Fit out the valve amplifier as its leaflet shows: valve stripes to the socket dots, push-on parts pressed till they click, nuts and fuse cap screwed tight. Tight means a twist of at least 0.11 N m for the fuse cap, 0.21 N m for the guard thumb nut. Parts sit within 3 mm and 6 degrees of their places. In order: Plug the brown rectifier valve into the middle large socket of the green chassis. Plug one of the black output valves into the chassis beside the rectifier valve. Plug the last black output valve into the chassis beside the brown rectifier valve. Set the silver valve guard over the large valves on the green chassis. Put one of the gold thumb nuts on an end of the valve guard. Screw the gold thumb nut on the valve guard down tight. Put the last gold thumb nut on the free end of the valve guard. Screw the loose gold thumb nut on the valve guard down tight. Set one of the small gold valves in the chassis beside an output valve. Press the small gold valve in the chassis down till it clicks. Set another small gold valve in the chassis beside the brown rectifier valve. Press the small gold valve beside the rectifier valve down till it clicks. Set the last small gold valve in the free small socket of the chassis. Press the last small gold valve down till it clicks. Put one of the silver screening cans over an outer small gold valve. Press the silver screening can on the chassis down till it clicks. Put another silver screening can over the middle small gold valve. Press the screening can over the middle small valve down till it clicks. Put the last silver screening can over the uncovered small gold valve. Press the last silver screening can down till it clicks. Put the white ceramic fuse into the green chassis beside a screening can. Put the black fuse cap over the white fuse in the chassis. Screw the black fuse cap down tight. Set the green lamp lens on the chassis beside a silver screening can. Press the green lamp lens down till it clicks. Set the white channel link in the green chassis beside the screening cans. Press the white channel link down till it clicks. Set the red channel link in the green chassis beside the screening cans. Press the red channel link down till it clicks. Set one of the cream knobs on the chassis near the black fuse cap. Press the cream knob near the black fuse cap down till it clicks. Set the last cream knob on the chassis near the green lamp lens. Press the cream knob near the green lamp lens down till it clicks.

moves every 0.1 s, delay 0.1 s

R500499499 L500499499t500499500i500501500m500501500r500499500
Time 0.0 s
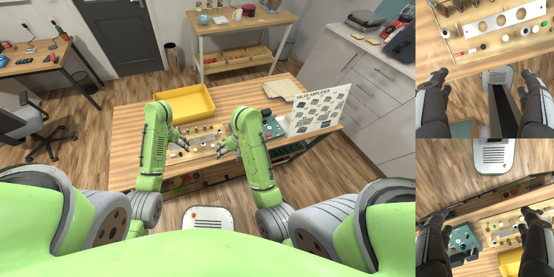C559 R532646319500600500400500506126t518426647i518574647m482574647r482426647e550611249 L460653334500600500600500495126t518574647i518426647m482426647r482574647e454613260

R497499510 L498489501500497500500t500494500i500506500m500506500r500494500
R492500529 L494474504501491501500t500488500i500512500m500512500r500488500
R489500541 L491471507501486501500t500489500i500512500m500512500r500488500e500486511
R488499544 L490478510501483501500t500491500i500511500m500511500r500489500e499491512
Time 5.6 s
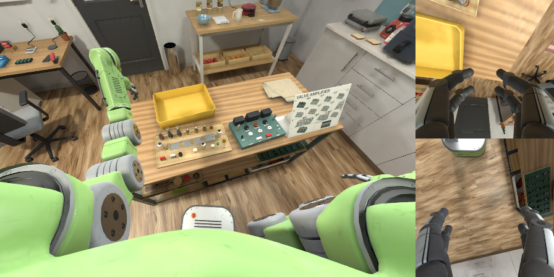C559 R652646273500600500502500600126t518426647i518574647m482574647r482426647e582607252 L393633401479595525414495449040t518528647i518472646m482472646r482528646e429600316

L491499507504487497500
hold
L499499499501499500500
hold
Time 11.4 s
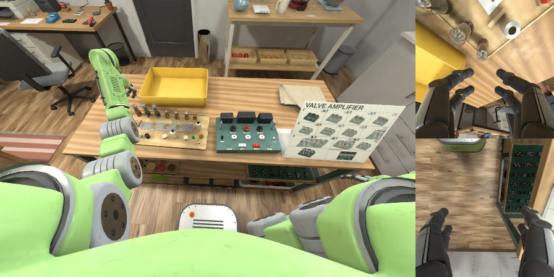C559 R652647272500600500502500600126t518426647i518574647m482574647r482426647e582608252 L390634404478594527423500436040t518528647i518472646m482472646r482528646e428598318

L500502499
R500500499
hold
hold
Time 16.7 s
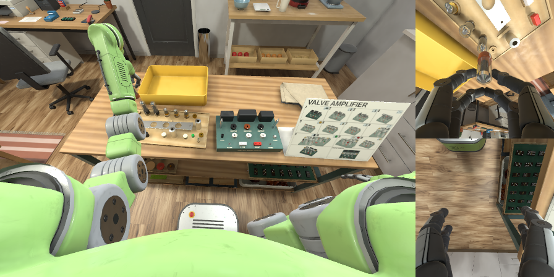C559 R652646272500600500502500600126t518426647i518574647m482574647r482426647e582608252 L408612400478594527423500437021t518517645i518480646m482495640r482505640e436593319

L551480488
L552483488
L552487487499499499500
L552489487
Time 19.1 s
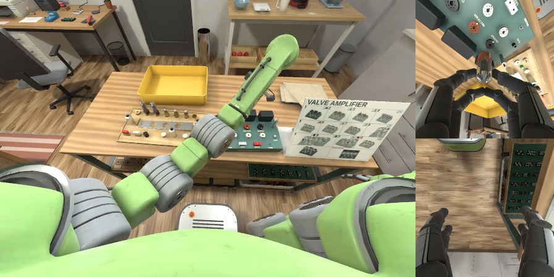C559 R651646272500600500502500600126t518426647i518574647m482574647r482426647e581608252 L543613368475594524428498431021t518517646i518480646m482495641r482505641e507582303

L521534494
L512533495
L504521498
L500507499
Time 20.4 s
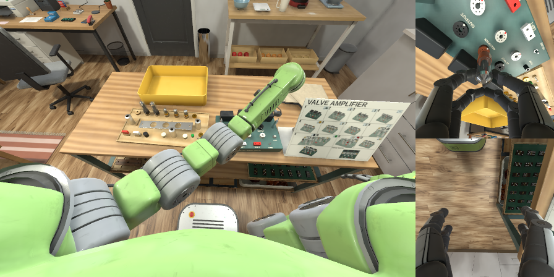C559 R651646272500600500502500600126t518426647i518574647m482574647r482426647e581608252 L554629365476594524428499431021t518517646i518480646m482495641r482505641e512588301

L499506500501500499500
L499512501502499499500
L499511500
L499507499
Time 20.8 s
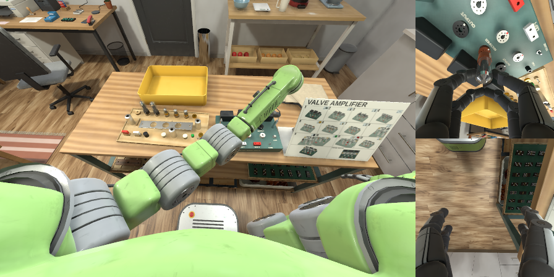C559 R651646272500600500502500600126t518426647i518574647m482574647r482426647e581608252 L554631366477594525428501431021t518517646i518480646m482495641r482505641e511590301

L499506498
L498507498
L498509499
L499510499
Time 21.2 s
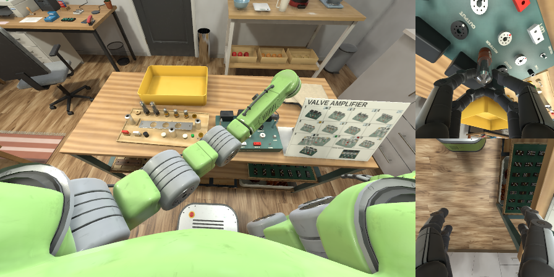C559 R651646272500600500502500600126t518426647i518574647m482574647r482426647e581608252 L554635366477594526428501430021t518517646i518480646m482495641r482505641e511591300

L499512498
L498517498t500470485i500545472
L497518499t500469483i500544474
L498515499t501468483i500544474m500527482r500473482
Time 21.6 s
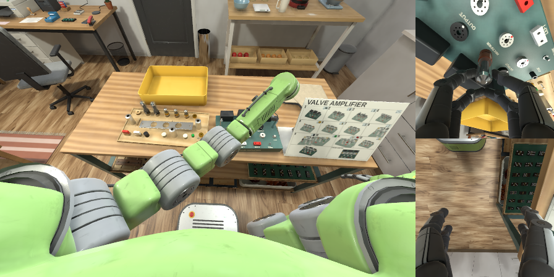C559 R652646273500600500502500600126t518426647i518574647m482574647r482426647e581608253 L555637367478594526428502430021t518517645i518480645m482495641r482505641e512592302

L498510499
L498503499
L498498499
L498495499
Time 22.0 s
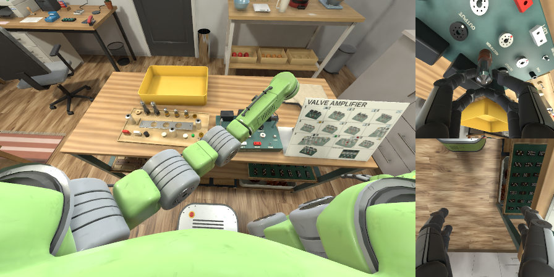C559 R652646273500600500502500600126t518426647i518574647m482574647r482426647e581608253 L555636367478594525428502430021t518517645i518480645m482495640r482505640e511591301

L498494498
hold
hold
L499497499t500475488i500536482m500521488r500479488
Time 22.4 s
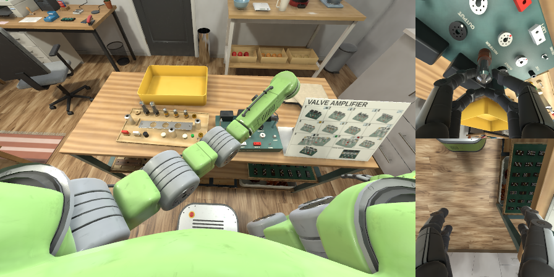C559 R651646272500600500502500600126t518426647i518574647m482574647r482426647e580607252 L554636366477594525428501431021t519517646i518480646m482495640r482505640e511592300

L499499499t500491497i500514496m500508497r500492497
Lt500501500i500499500m500500501r500500501
Li500499500m500499500r500501500
Lt500501499i500498499m500499499r500501499
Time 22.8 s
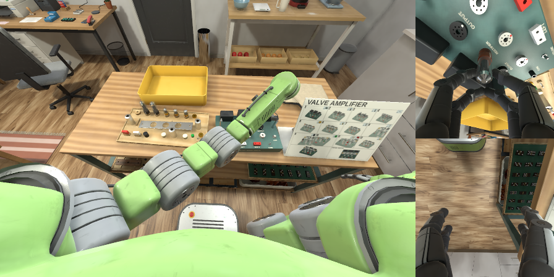C559 R651646272500600500502500600126t518426647i518574647m482574647r482426647e581608252 L554636366477594526428501431024t519519646i518479647m482494642r482506642e511592300

Lt500501500i500498500m500499499r500501499
L498498498t500505500i500495500m500492501r500508501
L499495498t500509500i500493500m500485503r500515503
L499489498t500507500i500495500m500483504r500517504
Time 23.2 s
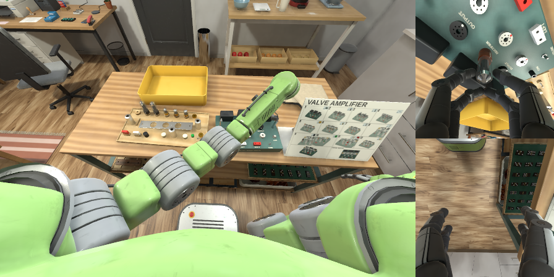C559 R651646272500600500502500600126t518426647i518574647m482574647r482426647e581608252 L554636366477594526428501430029t519522646i518476646m482491642r482509642e511592300

L499483499i500498500m500487503r500513503
L498479499m500492502r500508502
L494479499m500495501r500505501
L476486504499500500500m500497501r500503501
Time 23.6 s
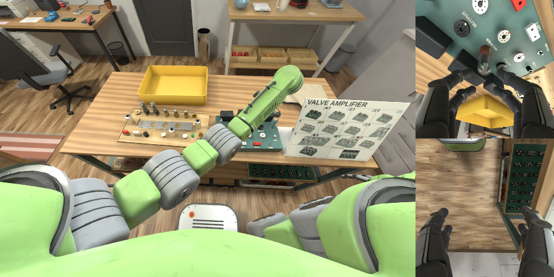C559 R651646272500600500502500600126t518426647i518574647m482574647r482426647e581608252 L554629366477594526428501430041t519529646i518472646m482475645r482525645e512589301

L455495509498501499500
L445499511
L443500512498501499500
L444500512
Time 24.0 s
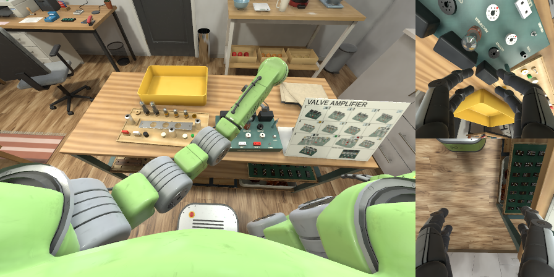C559 R651646273500600500502500600126t518426647i518574647m482574647r482426647e581608252 L539626370479595525427502431041t519529646i518472646m482472646r482528646e502596302

L445500511498500500500
L445499511498500500500
L444500512498501500500
L444500512498501500500
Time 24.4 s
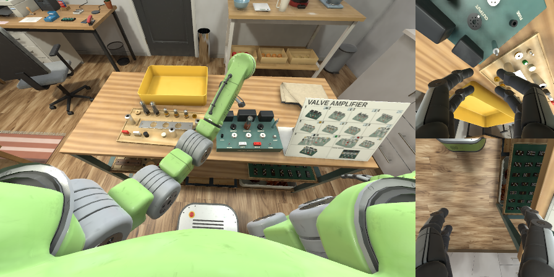C559 R652646272500600500502500600126t518426647i518574647m482574647r482426647e581608252 L516626375481595523426501432041t519529646i518472646m482472646r482528646e489601304

L445499511498500499500
L446499511499500499500
L445500512499501499500
L445500512498501500500
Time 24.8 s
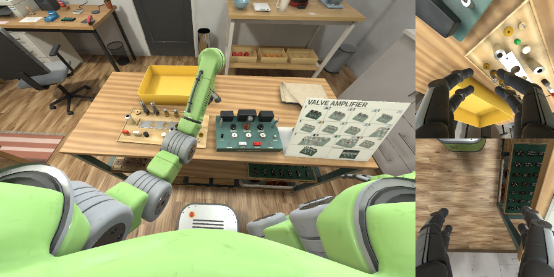C559 R652646272500600500502500600126t518426647i518574647m482574647r482426647e581608252 L492626381483596521426501433041t519529646i518472646m482472646r482528646e477603306

L445499511498501500500
L446499511499501499500
L446500511499501499500
L446500511
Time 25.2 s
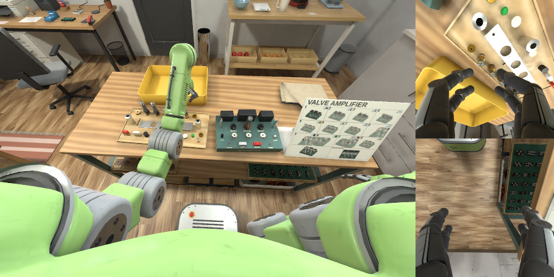C559 R652646272500600500502500600126t518426647i518574647m482574647r482426647e581608252 L469626387484597519424500435041t519529646i518472646m482472646r482528646e465604310

L445500512499500499500
L445500512499501499500
L446501511499501499500
L446502511499501499500
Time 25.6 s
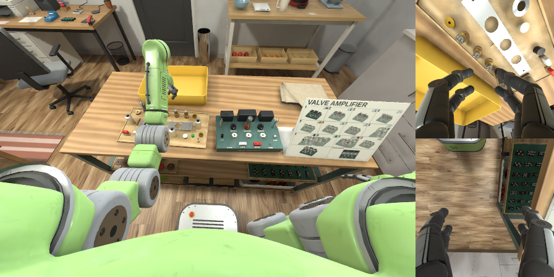C559 R652646272500600500502500600126t518426647i518574647m482574647r482426647e581608252 L446627393486598516424500436041t519529646i518472646m482472646r482528646e453602315

L446502511499501499500
L446503511
L447504511500501499500
L452507510500501499500
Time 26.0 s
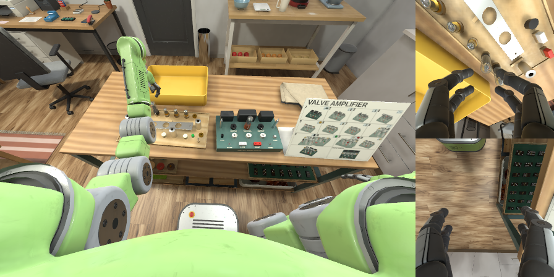C559 R652646272500600500502500600126t518426647i518574647m482574647r482426647e582608252 L423628398488598514423500436041t519529646i518472646m482472646r482528646e441598320

L459509508
L476506504500500500500
hold
hold
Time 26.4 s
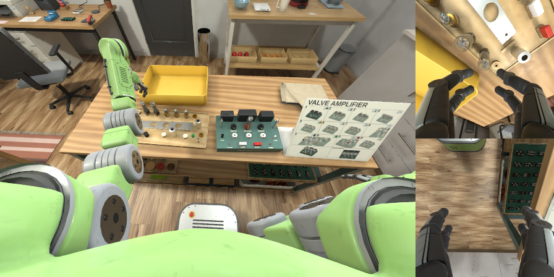C559 R652646272500600500502500600126t518426647i518574647m482574647r482426647e582608252 L406631402490599513422500437041t519529646i518472646m482472646r482528646e432592323

hold
hold
hold
L500500499
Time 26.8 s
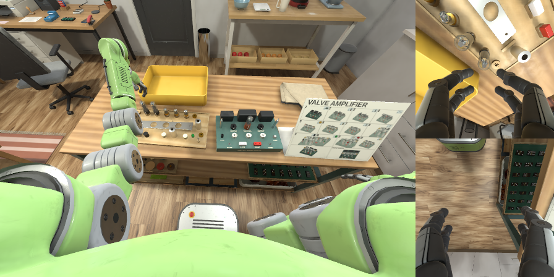C559 R652646272500600500502500600126t518426647i518574647m482574647r482426647e582608252 L406631402489599513422500437041t519529646i518472646m482472646r482528646e432592323

L501500499
hold
hold
hold
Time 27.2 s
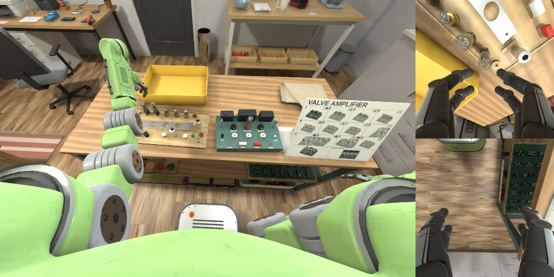C559 R652646272500600500502500600126t518426647i518574647m482574647r482426647e582608252 L407631402489599513422500437041t519529646i518472646m482472646r482528646e433592323

L500505499
L500510499
L500513499
L500513499
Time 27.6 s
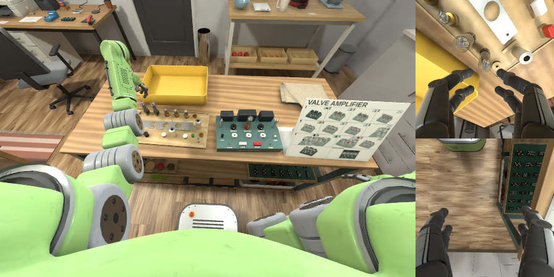C559 R652646272500600500502500600126t518426647i518574647m482574647r482426647e582608252 L407634403489599513422500437041t519529646i518472646m482472646r482528646e433593323

L500514499
L500515498
L500512498
L499507499
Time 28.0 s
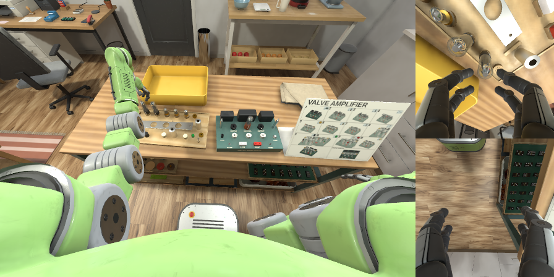C559 R652646272500600500502500600126t518426647i518574647m482574647r482426647e582608252 L407640403489599513422500437041t519529646i518472646m482472646r482528646e433596322

hold
hold
hold
Lt500495500i500505500m500505500r500495500
Lt500489500i500510500m500511500r500489500
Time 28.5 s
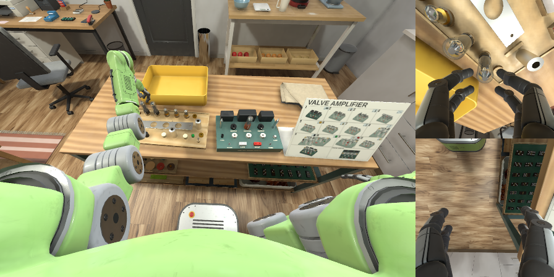C559 R652646272500600500502500600126t518426647i518574647m482574647r482426647e582608252 L407642403489599513422500437041t519528646i518472646m482472646r482528646e433597321

Lt500489500i500511500m500512500r500488500
Lm500507500r500493500
Lt500492497i500513496m500511496r500489496
Lt500480490i500530485m500526486r500474486
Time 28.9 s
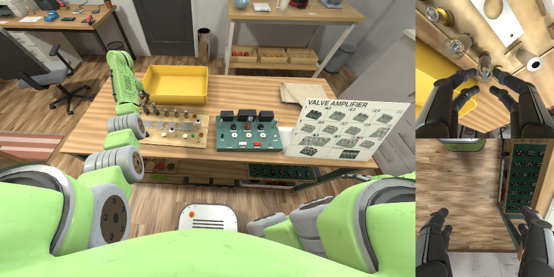C559 R652646272500600500502500600126t518426647i518574647m482574647r482426647e582608252 L407642403489599513422500437026t519520647i518478647m482483646r482517646e433597321

Lt500469483i500543473m500538475r500462475
Lt499469483i500543473m500530479r500470479
Lt499467483i500545472m500528482r500472482
hold
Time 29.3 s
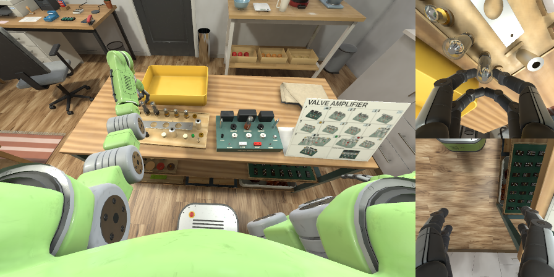C559 R652646272500600500502500600126t518426647i518574647m482574647r482426647e582608252 L407642403489599513422500437022t518519646i518480646m482495640r482505640e433597321

Lt500468483
hold
L500498499
L500496499
L500491499
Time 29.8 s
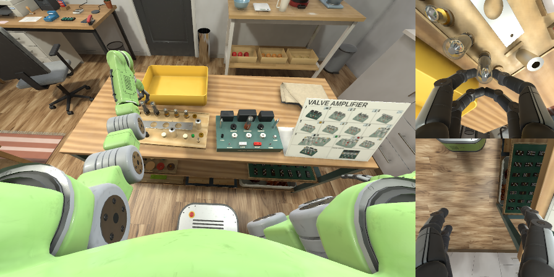C559 R652646272500600500502500600126t518426647i518574647m482574647r482426647e582608252 L407642403489599513422500437022t518518646i518480646m482495641r482505641e433597321

L500486498
L500481498
L500477499
L500479499
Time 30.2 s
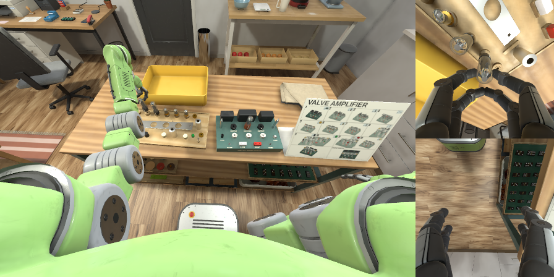C559 R652646272500600500502500600126t518426647i518574647m482574647r482426647e582608252 L407636402489599513422500437022t518518646i518480646m482495641r482505641e433595322

hold
hold
L499499499
hold
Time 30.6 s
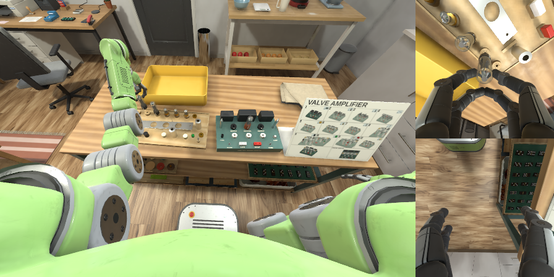C559 R652646272500600500502500600126t518426647i518574647m482574647r482426647e582608252 L407632403489599513422500437022t518518646i518480646m482495641r482505641e433593323

L501489498
L504471498
L510458497
L518457494
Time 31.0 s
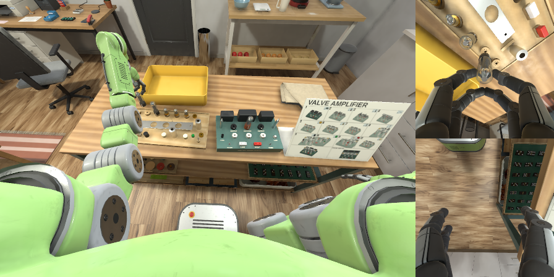C559 R652646272500600500502500600126t518426647i518574647m482574647r482426647e582608252 L408624402489598514422500437022t518518646i518480646m482495641r482505641e433590323

L528464491
L539471488500499500500
L547481486i499545472m500528481r500472481
L552490485499499500500t501468483i499545472
